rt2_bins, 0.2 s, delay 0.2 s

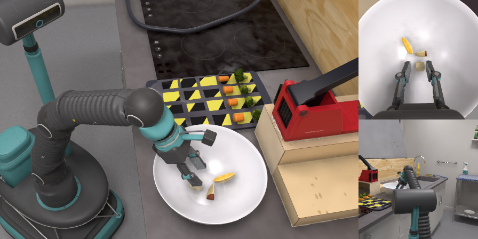R 625 64 968, 51 19 -84, 35 -94 0, 36. Camera 803 -348 1708, -32 55 -78, 83 56 6

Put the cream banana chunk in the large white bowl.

0 106 128 152 134 111 128 28
